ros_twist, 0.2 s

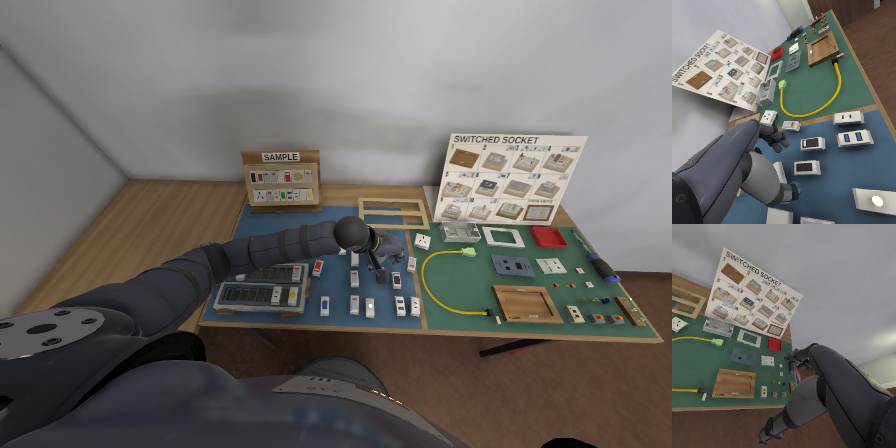R 360 -470 351, 0 0 -100, 97 -25 0, 96, tips 15 -12 123, 21 106 124, 4 106 125, -13 107 122, -28 104 102. L 436 -47 82, 0 0 -100, -61 79 0, 53, tips 15 -13 124, 24 -81 125, 6 -81 125, -10 -41 66, -21 -39 60. Base. Camera 122 17 656, 59 14 -80, 23 -97 0

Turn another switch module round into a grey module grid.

right_twist: {linear: {x: 0.000, y: 0.000, z: 0.000}, angular: {x: 0.00, y: 0.00, z: 0.00}}
right_gripper: {position: 0.096}
right_thumb: {thumb_x: 0.000, thumb_y: 0.000, thumb_z: 0.000}
right_index: {index_x: 0.000, index_y: 0.000, index_z: 0.000}
right_middle: {middle_x: 0.000, middle_y: 0.000, middle_z: 0.000}
right_ring: {ring_x: 0.000, ring_y: 0.000, ring_z: 0.000}
right_little: {little_x: 0.000, little_y: 0.000, little_z: 0.000}
left_twist: {linear: {x: 0.080, y: -0.140, z: -0.002}, angular: {x: 0.02, y: 0.02, z: 1.28}}
left_gripper: {position: 0.053}
left_thumb: {thumb_x: 0.000, thumb_y: 0.000, thumb_z: 0.000}
left_index: {index_x: 0.000, index_y: 0.000, index_z: 0.000}
left_middle: {middle_x: 0.000, middle_y: 0.000, middle_z: 0.000}
left_ring: {ring_x: 0.000, ring_y: 0.000, ring_z: 0.000}
left_little: {little_x: 0.000, little_y: 0.000, little_z: 0.000}
cmd_vel: {linear: {x: 0.000, y: 0.000}, angular: {z: 0.00}}
